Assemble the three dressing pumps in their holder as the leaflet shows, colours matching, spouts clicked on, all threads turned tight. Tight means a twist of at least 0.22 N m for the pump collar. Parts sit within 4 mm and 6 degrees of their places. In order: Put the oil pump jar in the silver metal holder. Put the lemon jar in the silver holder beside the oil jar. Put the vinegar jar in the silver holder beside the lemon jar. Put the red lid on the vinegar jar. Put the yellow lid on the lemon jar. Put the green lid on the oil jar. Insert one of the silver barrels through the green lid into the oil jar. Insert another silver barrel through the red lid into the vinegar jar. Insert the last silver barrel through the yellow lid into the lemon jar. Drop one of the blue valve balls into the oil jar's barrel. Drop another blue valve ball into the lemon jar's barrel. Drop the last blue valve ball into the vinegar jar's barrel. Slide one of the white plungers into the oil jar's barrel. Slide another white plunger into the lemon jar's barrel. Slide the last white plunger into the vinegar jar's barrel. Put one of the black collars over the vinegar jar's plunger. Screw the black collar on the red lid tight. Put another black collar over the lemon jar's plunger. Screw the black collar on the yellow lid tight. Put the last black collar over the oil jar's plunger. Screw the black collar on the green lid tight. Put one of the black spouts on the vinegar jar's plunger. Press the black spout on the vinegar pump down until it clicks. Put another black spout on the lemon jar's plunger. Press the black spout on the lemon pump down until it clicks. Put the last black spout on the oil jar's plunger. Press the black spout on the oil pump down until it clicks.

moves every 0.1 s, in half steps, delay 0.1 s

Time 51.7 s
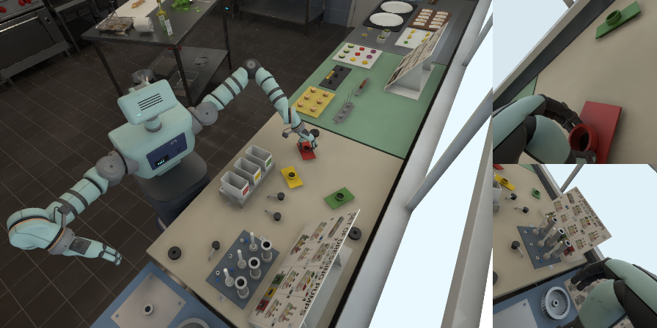C551 R390679318500600500598500478064t513501605i520577605m505577605e322687344 L558746475500600500406500533032t513483604i520439605m505438605e493672538

L479414488502528501500e478482515
L460404476502542501500t501485497
L445410464500552503500t501483496i499508498m500508498
L432422454502558504500t501481495i499509498m500509497
L424432445502564504500t501480495i499510498m500510497
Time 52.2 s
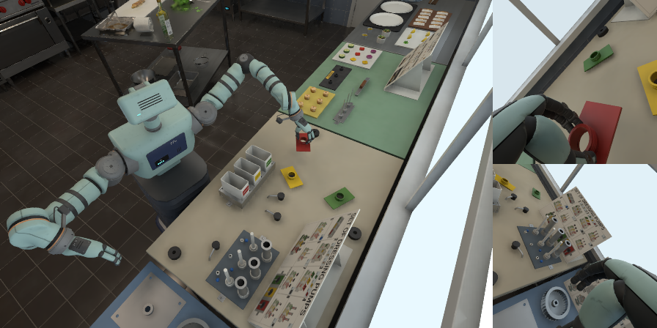C551 R390679318500600500598500478064t513501605i520577605m505577605e322687344 L548723468499600502423498564032t513483604i520439605m505438605e487667542

L416444441502570504500
L413454439502574504500
L410464436505578504500
L409472438505580504500
L411478439503580502500
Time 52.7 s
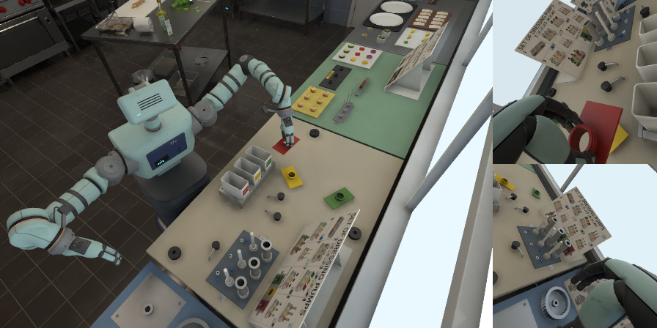C551 R390679318500600500598500478064t513501605i520577605m505577605e322687344 L525711451500600506482494598032t512483604i520439605m506438605e493671537

L411484439504582501500
L409488438504582501500
L409492438504582501500e559530406
L407496437504580498500t503480495m499510497
L404496434504574498500
